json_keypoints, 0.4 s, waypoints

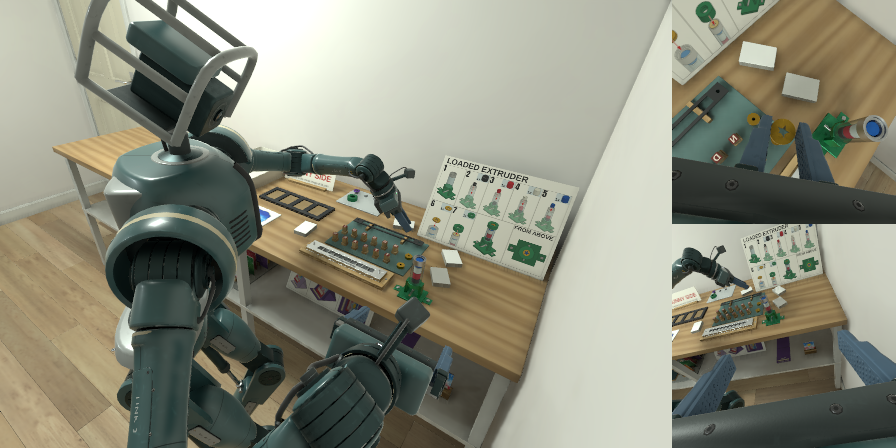R 370 -353 1129, 54 73 -41, 78 -62 -6, 110. L 571 195 963, 58 -14 -80, -24 -97 -1, 27. Base. Camera 219 -679 1510, 14 84 -52, 99 -13 4
{"right": {"points": [304.3, -440.6, 1178.7, 318.7, -312.6, 1133.6, 420.5, -393.0, 1125.1]}, "left": {"points": [501.6, 211.2, 1059.1, 565.5, 172.2, 962.5, 576.8, 217.3, 962.9]}, "base": [0.0, 0.0, 0.000]}

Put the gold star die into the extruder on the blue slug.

{"right": {"points": [304.7, -440.9, 1178.5, 319.0, -312.8, 1133.5, 420.8, -393.2, 1125.0]}, "left": {"points": [504.7, 135.2, 1062.4, 562.5, 87.2, 966.3, 579.9, 127.3, 966.7]}, "base": [-0.3, 0.0, 0.000]}
